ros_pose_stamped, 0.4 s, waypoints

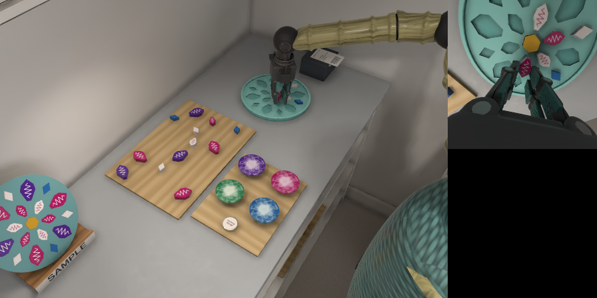R 748 -450 859, -1 0 -100, -68 -73 0, 22. Base. Camera 142 542 1823, 45 -51 -74, -75 -66 0
pose: {position: {x: 0.7483, y: -0.4500, z: 0.8589}, orientation: {x: 0.931, y: -0.366, z: -0.005, w: 0.000}}
gripper: {position: 0.0224}
base: {forward: 0.0000, left: 0.0000, turn_left: 0.000}

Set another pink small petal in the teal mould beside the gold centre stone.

pose: {position: {x: 0.7472, y: -0.4505, z: 0.8499}, orientation: {x: 0.927, y: -0.374, z: -0.005, w: 0.000}}
gripper: {position: 0.0005}
